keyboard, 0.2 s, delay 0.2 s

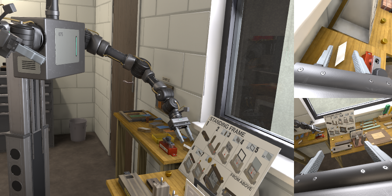R -313 76 826, 84 50 23, 30 -7 -95, 110. L 229 501 1352, 39 68 -62, -85 0 -53, 53. Base. Camera 558, 1 21 98, 100 -5 0

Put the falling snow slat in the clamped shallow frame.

L> d5 f15 s7 x17
